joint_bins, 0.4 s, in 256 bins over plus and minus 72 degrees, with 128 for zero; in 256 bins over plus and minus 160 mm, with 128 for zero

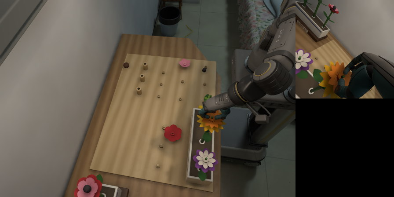R joints -67 18 2 79 -35 69 76, 316 421 286, -2 3 -100, 100 4 -2, 7, tips 15 25 91, 15 51 92, 5 37 53. Torso joints 573. Base. Camera 415 735 878, 16 -51 -85, -98 -18 -7

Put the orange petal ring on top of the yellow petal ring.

128 128 128 128 128 128 128 31 128 122 129 127 133 130 128 128 128 128 128 128 128
